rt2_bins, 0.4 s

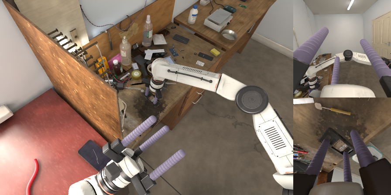R 794 -318 68, 5 4 -100, -13 -99 -5, 63. L 527 10 549, -22 -86 46, -95 29 9, 95. Camera 464 179 959, 33 -44 -83, -75 -66 5

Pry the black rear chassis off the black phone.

0 116 135 160 145 96 172 146 130 121 120 124 178 123 53
